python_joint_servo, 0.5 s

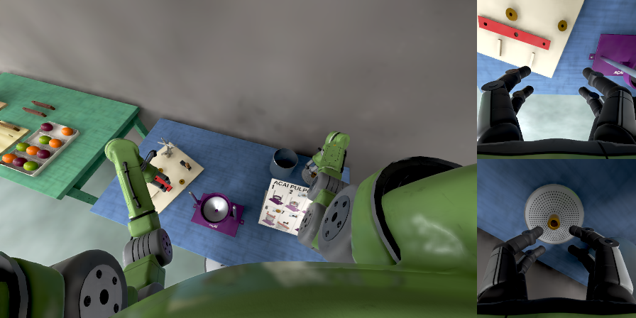R joints 42 12 35 33 151 96 8, 434 -517 66, 0 1 -100, -17 98 1, 39, tips 18 -28 146, 18 28 146, -18 27 147, -18 -28 147. L joints 12 -16 53 74 58 -145 105, 455 278 211, 0 0 -100, -50 -87 0, 81, tips 18 48 147, 18 -48 147, -18 -48 147, -18 48 147. Torso joints 813. Base. Camera 99 -15 903, 50 -11 -86, -21 -98 0
right.servo_j([0.738, 0.204, 0.615, 0.583, 2.637, 1.684, 0.147])
right.gripper.move(0.039)
right.move_thumb(0.018, -0.028, 0.146)
right.move_index(0.018, 0.028, 0.146)
right.move_middle(-0.018, 0.027, 0.147)
right.move_ring(-0.018, -0.028, 0.147)
left.servo_j([0.214, -0.280, 0.932, 1.294, 1.007, -2.529, 1.840])
left.gripper.move(0.081)
left.move_thumb(0.018, 0.048, 0.147)
left.move_index(0.018, -0.048, 0.147)
left.move_middle(-0.018, -0.048, 0.147)
left.move_ring(-0.018, 0.048, 0.147)
torso.move(0.813)
base.move(0.000, 0.000, 0.000)

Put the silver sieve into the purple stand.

right.servo_j([0.737, 0.223, 0.588, 0.572, 2.644, 1.655, 0.162])
right.move_ring(-0.018, -0.027, 0.147)
